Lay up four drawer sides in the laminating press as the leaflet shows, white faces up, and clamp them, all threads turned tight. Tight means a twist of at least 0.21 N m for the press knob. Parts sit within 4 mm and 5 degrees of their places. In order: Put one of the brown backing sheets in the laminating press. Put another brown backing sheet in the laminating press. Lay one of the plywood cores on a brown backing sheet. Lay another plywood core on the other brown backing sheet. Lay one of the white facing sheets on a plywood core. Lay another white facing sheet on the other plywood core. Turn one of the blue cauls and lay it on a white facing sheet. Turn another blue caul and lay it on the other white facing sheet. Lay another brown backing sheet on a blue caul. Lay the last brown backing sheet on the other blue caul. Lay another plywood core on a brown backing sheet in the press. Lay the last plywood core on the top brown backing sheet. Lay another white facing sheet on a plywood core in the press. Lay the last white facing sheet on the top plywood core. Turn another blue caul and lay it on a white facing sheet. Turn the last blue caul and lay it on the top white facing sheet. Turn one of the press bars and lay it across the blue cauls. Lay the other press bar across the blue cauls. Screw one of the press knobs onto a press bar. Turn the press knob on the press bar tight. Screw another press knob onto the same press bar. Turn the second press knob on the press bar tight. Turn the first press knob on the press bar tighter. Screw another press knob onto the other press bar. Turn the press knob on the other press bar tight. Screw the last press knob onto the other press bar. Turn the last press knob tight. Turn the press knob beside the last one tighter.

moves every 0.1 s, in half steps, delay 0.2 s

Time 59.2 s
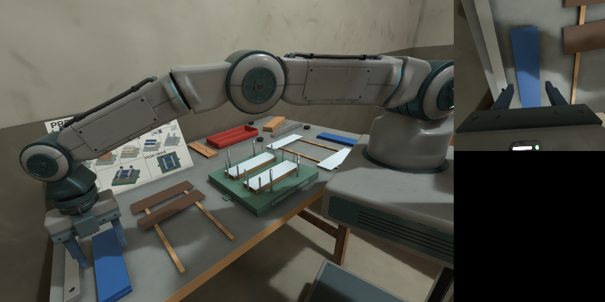C525 R424588328500600500582500557066e508510345

R499532496
R500526498
R500518500
R500510502
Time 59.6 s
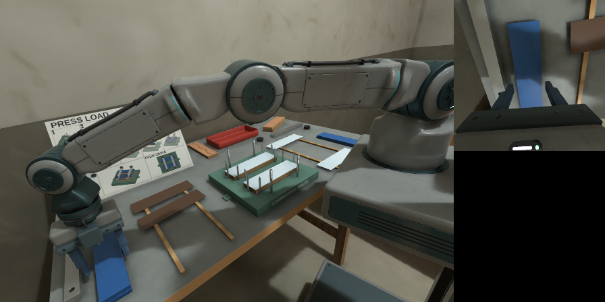C525 R424595327500600500582500557066e508514344

hold
hold
hold
R500498500500500500477
hold
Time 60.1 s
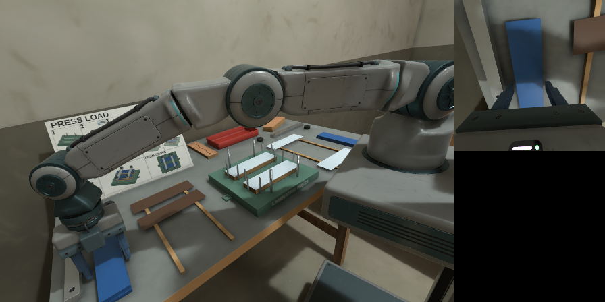C525 R424597327500600500582500557066e507516344

hold
R502500500
R502492500
R500476500
